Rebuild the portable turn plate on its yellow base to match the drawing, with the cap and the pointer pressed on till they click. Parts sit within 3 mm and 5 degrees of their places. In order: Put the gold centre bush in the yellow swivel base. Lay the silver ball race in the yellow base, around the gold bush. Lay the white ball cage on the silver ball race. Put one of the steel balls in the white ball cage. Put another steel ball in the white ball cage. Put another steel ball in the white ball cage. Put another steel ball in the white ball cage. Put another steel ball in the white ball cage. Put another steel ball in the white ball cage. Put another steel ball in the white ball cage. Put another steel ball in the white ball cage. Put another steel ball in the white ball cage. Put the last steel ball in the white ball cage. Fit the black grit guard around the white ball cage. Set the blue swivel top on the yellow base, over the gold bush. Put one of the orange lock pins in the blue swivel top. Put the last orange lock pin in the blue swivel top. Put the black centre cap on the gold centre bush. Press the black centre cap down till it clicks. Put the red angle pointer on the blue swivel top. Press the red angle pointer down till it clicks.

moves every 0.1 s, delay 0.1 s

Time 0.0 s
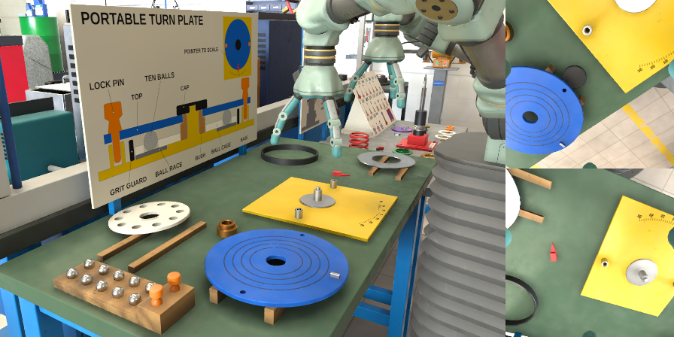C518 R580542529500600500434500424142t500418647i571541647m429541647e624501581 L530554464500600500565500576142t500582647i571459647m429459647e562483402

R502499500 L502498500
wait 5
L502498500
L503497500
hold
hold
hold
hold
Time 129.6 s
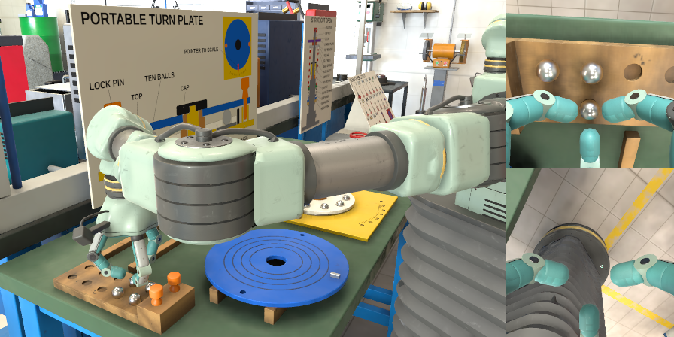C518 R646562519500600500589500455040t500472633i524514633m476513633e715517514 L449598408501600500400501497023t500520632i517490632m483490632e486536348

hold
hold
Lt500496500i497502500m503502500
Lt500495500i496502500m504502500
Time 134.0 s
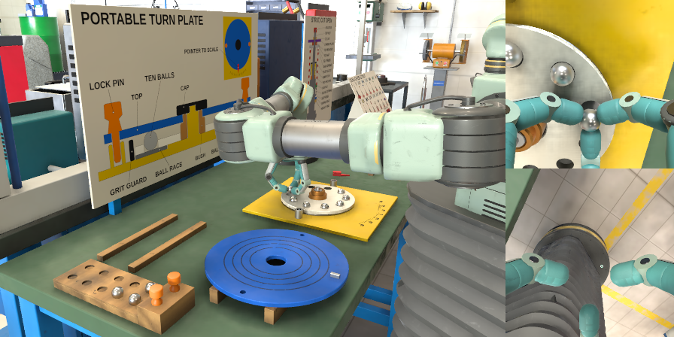C518 R647563520500600500589500455040t500472633i524514633m476513633e716516514 L523598505500600500400500497015t500516632i513493632m486493632e494545441

Lt500503500i502498500m498499500
hold
Li502499500m498498500
Li502499500
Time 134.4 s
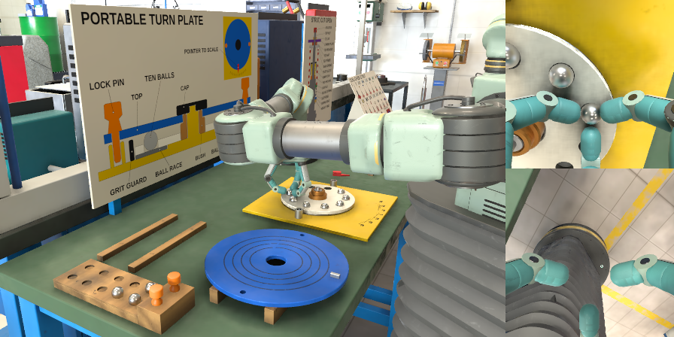C518 R647563520500600500589500455040t500472633i524514633m476513633e716516514 L523599505500600500400500496020t500519632i515491632m484492632e494546441

hold
L500499499t500501501
hold
Li500500501
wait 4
L499499498m500499501
hold
hold
L499499498
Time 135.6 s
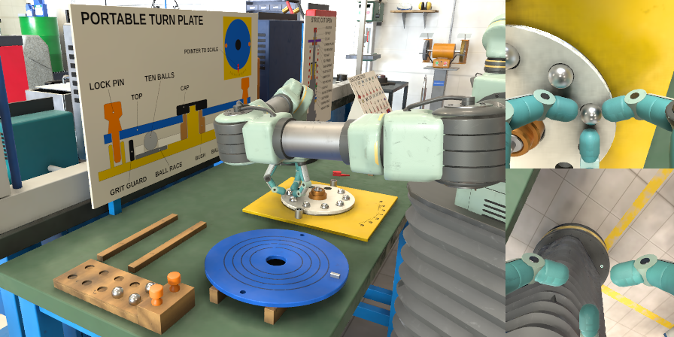C518 R647563520500600499589500455040t500472633i524514633m476513633e716516514 L522599505500600500400500496024t500520633i517490633m483490633e493546440

hold
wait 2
L500492499
L499484498
L495475491
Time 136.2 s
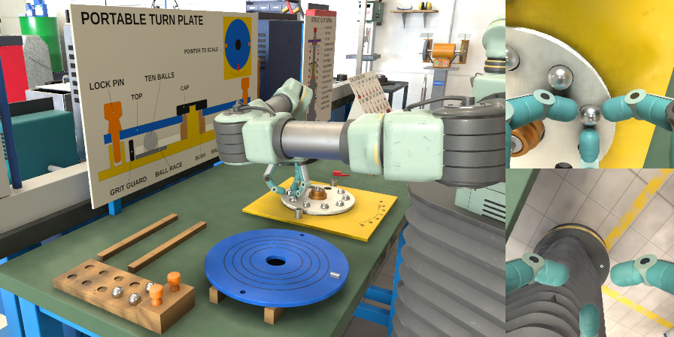C518 R647563520500600499589500455040t500472633i524514633m476513633e716516514 L522597505500600500400500497024t500520633i517490633m483490633e493545440

L488471482500501500500
L477477468
L468486455500502500500
L462494446
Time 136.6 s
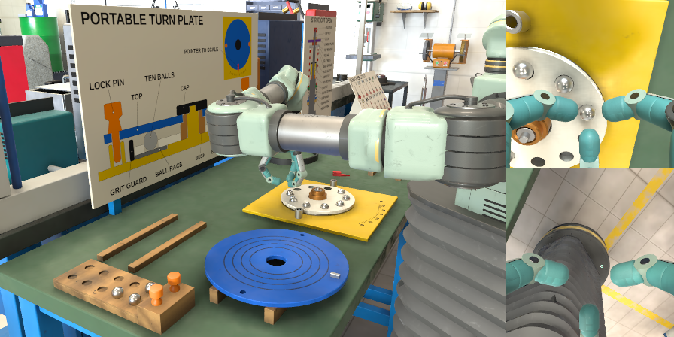C518 R647563520500600499589500455040t500472633i524514633m476513633e716516514 L518590499500600500400500497024t500520633i517490633m483490633e490540436

L459497442500502500500
L458498441500502499500
L459499441500502499500
L459499441500502500500
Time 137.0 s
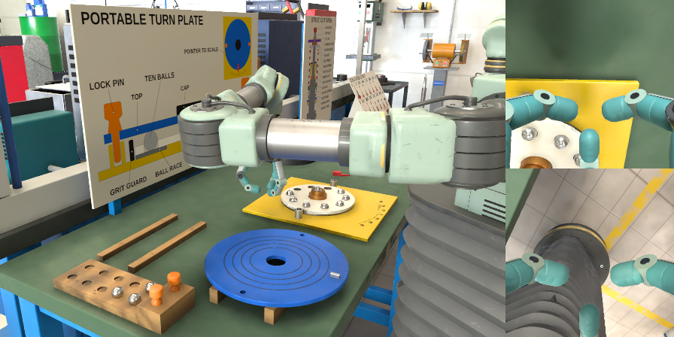C518 R647562520500600499589500455040t500472633i524514633m476513633e716516514 L503590479501600501400501500024t500520633i517490633m483490633e480539412

L459499442500503500500
L459499442
L459499442499502500500
L459499441499502500500
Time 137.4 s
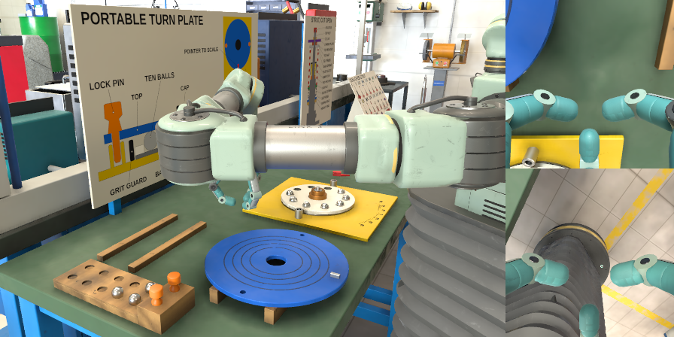C518 R647562520500600500589500455040t500472633i524514633m476513633e716516514 L491590463501600501400501502024t500520633i517490633m483490633e477538396

L459499441
L459498442500502500500
L459498442500502501500
L459498442500503501500
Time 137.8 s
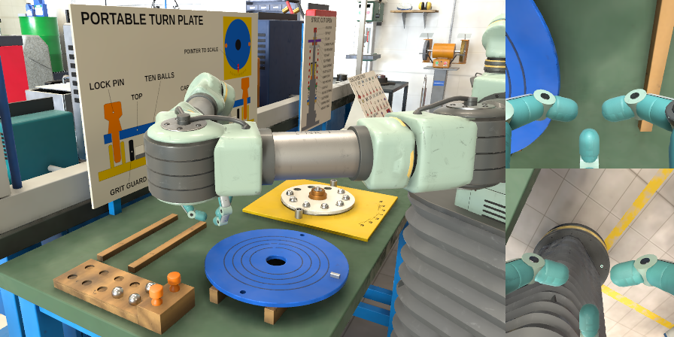C518 R646562519500600500589500455040t500472633i524514633m476513633e716516514 L476590442501600501400501505024t500520633i517490633m483490633e478537371

L459499441
L459499442500502500500
L459499442500502500500
L459499442500502500500
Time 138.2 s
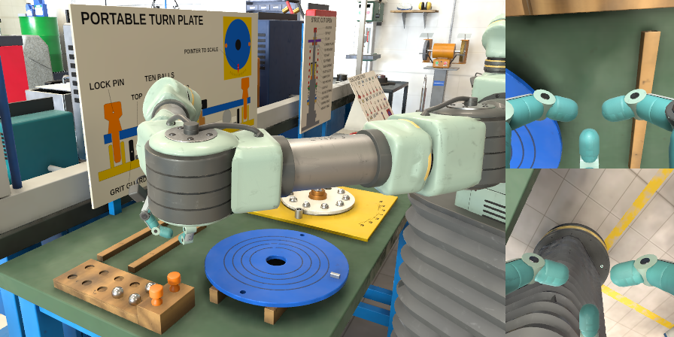C518 R646562519500600500589500455040t500472633i524514633m476513633e716516514 L464590426501600501400501507024t500520633i517490633m483490633e481536359

L460499442499502501500
L463499445499502501500
L467500451499502501500
L474503463
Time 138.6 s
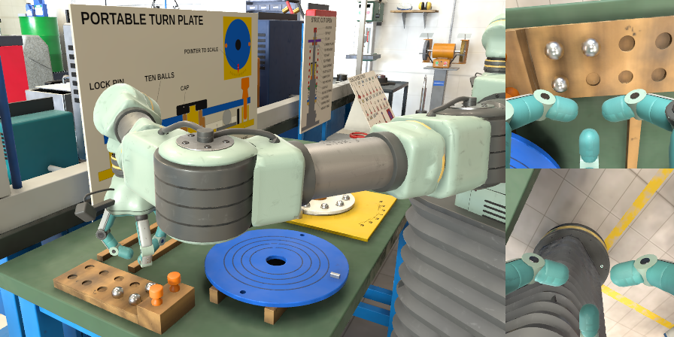C518 R646562519500600500589500455040t500472633i524514633m476513633e715516514 L451590408501600500400501509024t500520633i517490633m483490633e486535348

L482506474500501500500
L490506485
hold
hold
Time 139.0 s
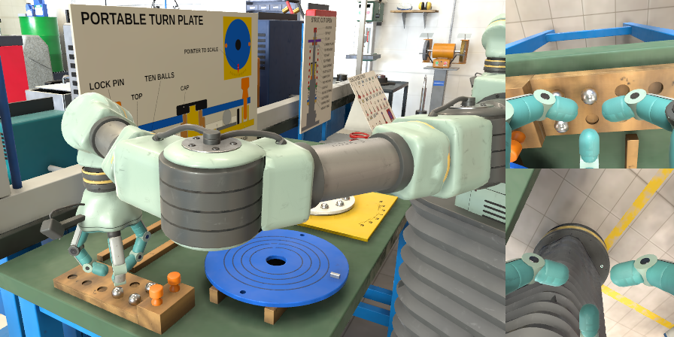C518 R646562519500600500589500455040t500472633i524514633m476513633e715516514 L444592400501600500401501510024t500520633i517490633m483490633e488535345

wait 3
L502498500
L503498501
hold
hold
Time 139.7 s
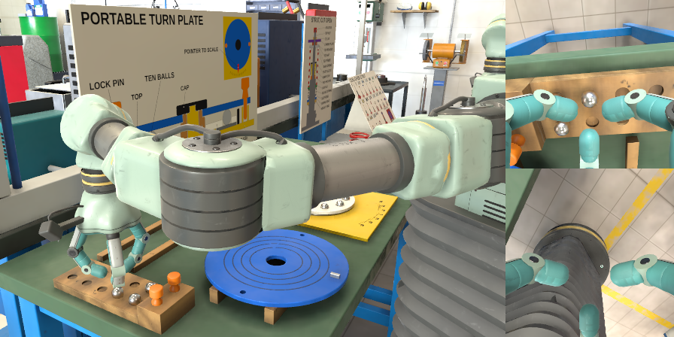C518 R646562519500600500589500455040t500472633i524514633m476513633e715516514 L444592400501600500401501510024t500520633i517490633m483490633e488535344

hold
hold
L501503500
L501509500
L501516500
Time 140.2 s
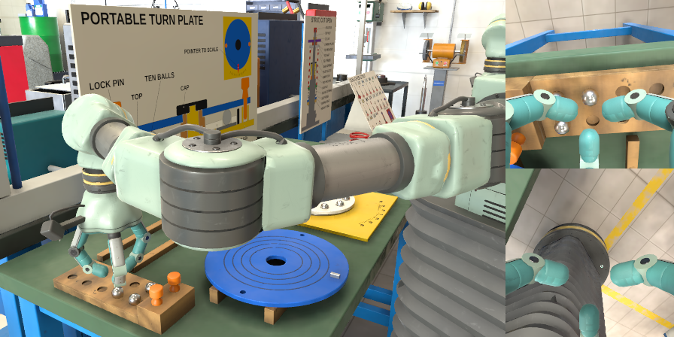C518 R646562519500600500589500455040t500472633i524514633m476513633e715516514 L445592400501600500401501510024t500520633i517490633m483490633e488535344

L501520499
L501520499
L501516499
L501510500
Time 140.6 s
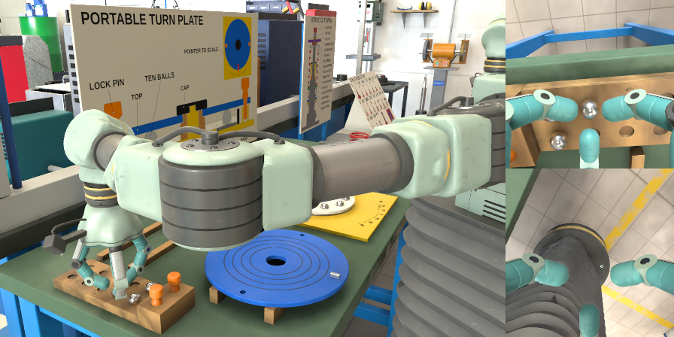C518 R646562519500600500589500455040t500472633i524514633m476513633e715516514 L445599400501600500401501510024t500520633i517490633m483490633e488535345

hold
hold
Lt500496500i496502500m504503500
Lt500495500i495503500
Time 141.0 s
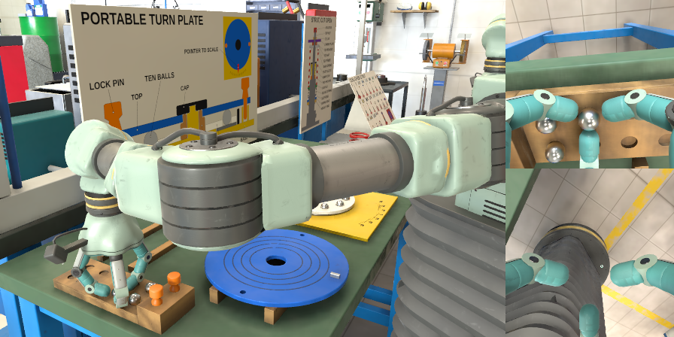C518 R646562519500600500589500455040t500472633i524514633m476513633e715516514 L444601400501600500401501510024t500520633i517490633m483490633e488536345

Lt500495500m505503500
Lt500496500i499500500m505503500
Lt500500499i498501498m502501498
Lt500498497i495503496m504503496
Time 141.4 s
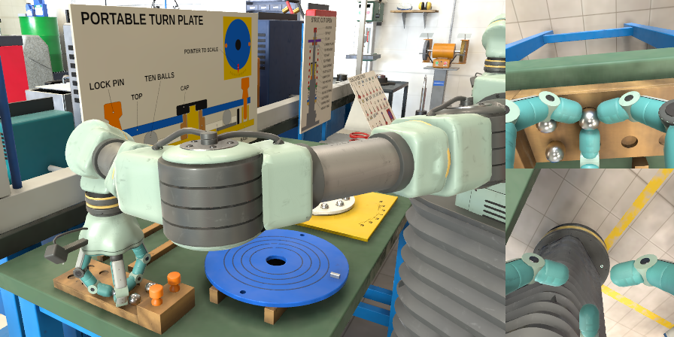C518 R646562519500600500589500455040t500472633i524514633m476513633e715516514 L445601400501600500401501510015t500516633i514492633m487492633e488536345

Lt500496496i492505494m506504494
L501499499t500497498i495503497m504503497
Lt500498499m504502498
hold
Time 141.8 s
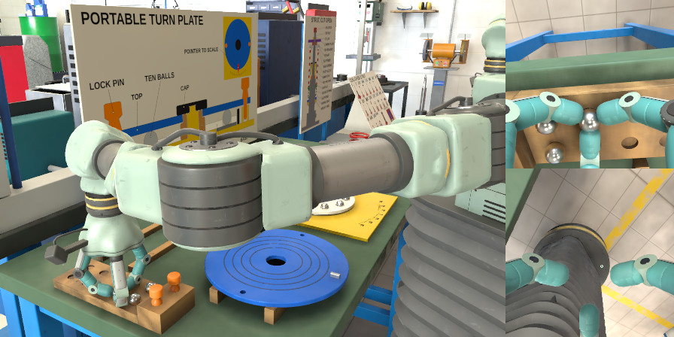C518 R646562519500600500589500455040t500472633i524514633m476513633e715516514 L445601400501600500401501510014t500515632i513493632m487493632e488536345

hold
L501492500
L501484500
L503472502
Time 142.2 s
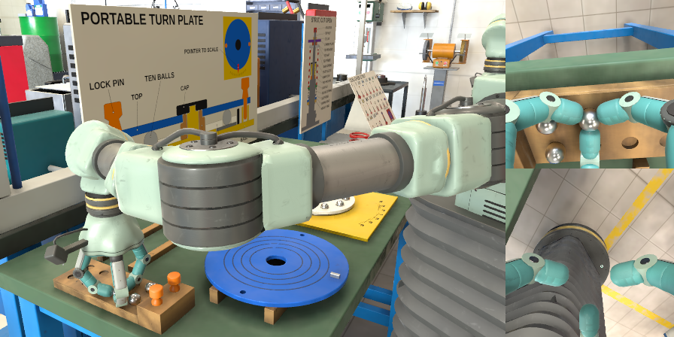C518 R646562519500600500589500455040t500472633i524514633m476513633e715516514 L445601400501600500401501510015t500516632i513493632m487493632e488536345

L507464507
L518468522
L529478538
L537489551
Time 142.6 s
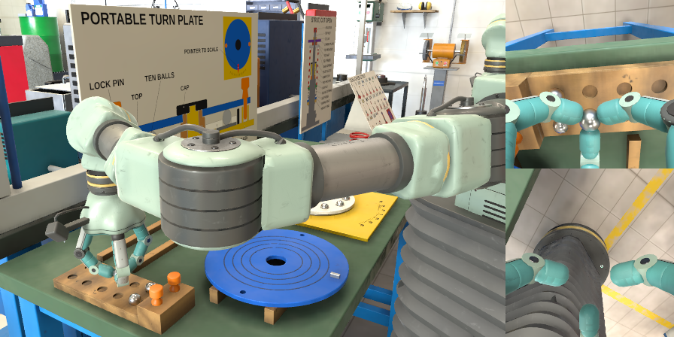C518 R646562519500600500589500455040t500472633i524514633m476513633e715516514 L447591404501600500401501510015t500516632i513493632m487493632e487535346

L541495556
L543498557
Re499501501 L544498557e485501539
L544498557
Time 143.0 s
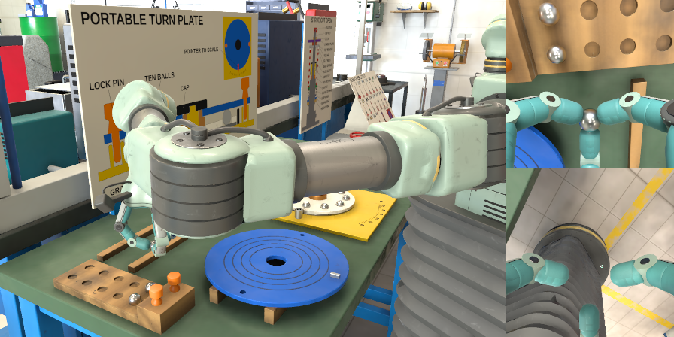C518 R646562520500600500589500455040t500472633i524514633m476513633e715516514 L460590422501600500401501510015t500516632i513493632m487493632e482536357

L543497557
L543498557
L543499557
L543499557
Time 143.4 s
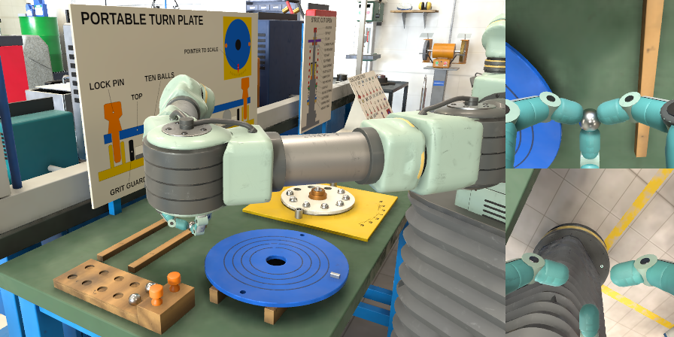C518 R646562519500600500589500455040t500472633i524514633m476513633e715516514 L472589438500600500401500510015t500516632i513493632m487493632e479536368

L543499557m505502497
L543498558t500497498i495503497
L543498558
L543498558m505503497
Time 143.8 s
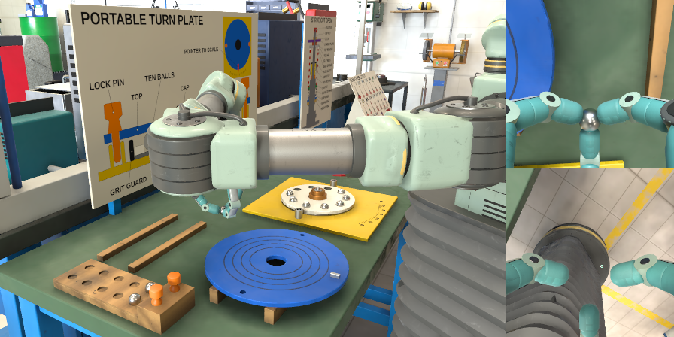C518 R646562520500600500589500455040t500472633i524514633m476513633e715516514 L486590456501600500401501510014t500516632i513493632m487493632e477538387

L543499557i494503497
L543499557
L543498557
L543498557
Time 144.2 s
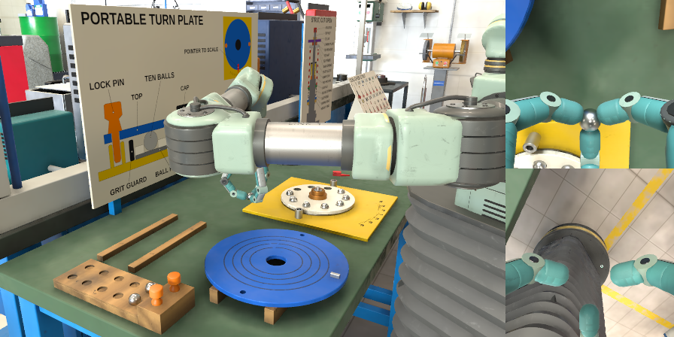C518 R647563520500600500589500455040t500472633i524514633m476513633e715516514 L499590475501600500401501510014t500516632i513493632m487493632e479539408

L543498557
L543499557
L543499556
L542500555t500496498m506503496
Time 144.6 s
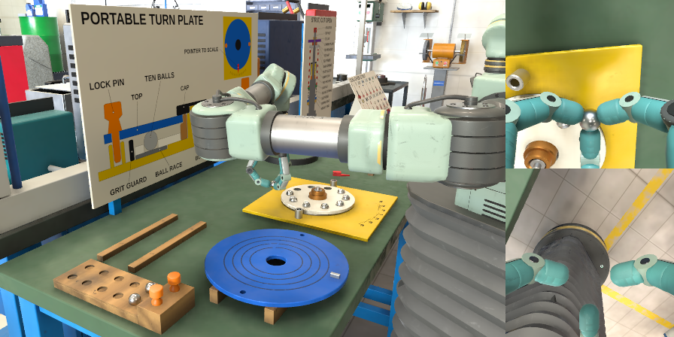C518 R647563520500600500589500455040t500472633i524514633m476513633e716516514 L513589494501600500401501510014t500516632i513493632m487493632e486539429

L539503552i494504496
L530512539
L519521525
L509525511
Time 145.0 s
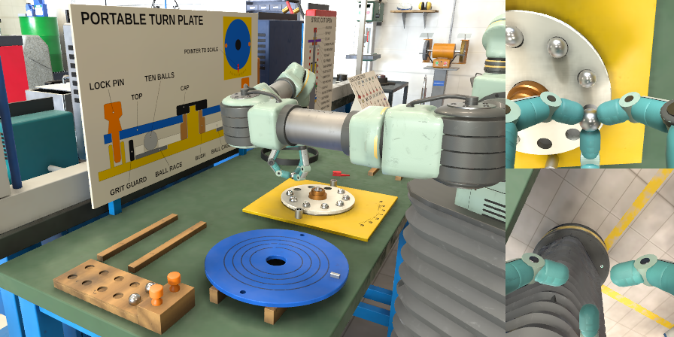C518 R647563520500600500589500455040t500472633i524514633m476513633e716516514 L526591511501600500401501510014t500516632i513493632m487493632e497539446

L503521503t500497498i495503497m505502497
L500513500t500499499i498501499m502501499
L500506499t500501500i501500500m499500500
Lt500502500i502499500m498499500
